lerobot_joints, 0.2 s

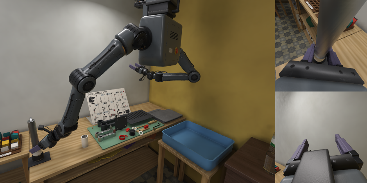R joints -44 20 -10 138 19 20 3, 376 -237 1286, 92 8 39, 6 -100 6, 94. L joints 30 50 -98 50 25 -31 -63, 474 614 843, 68 49 -55, 58 -82 0, 43. Torso joints 717. Base. Camera -407 881 1394, 53 -81 -26, -83 -55 2
{"right_j1.pos": -43.5, "right_j2.pos": 19.6, "right_j3.pos": -10.1, "right_j4.pos": 137.9, "right_j5.pos": 18.6, "right_j6.pos": 19.6, "right_j7.pos": 2.9, "right_grip.pos": 100, "left_j1.pos": 30.0, "left_j2.pos": 49.6, "left_j3.pos": -98.1, "left_j4.pos": 49.7, "left_j5.pos": 24.6, "left_j6.pos": -31.2, "left_j7.pos": -63.4, "left_grip.pos": 46, "t1.pos": 717.3, "forward.pos": 0.0, "left.pos": 0.0, "turn_left.pos": 0.0}

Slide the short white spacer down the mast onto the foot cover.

{"right_j1.pos": -43.5, "right_j2.pos": 19.6, "right_j3.pos": -10.0, "right_j4.pos": 137.8, "right_j5.pos": 18.6, "right_j6.pos": 19.6, "right_j7.pos": 3.0, "right_grip.pos": 100, "left_j1.pos": 29.4, "left_j2.pos": 47.6, "left_j3.pos": -97.9, "left_j4.pos": 46.4, "left_j5.pos": 24.4, "left_j6.pos": -30.1, "left_j7.pos": -62.6, "left_grip.pos": 39, "t1.pos": 717.4, "forward.pos": 0.0, "left.pos": -0.1, "turn_left.pos": 0.0}
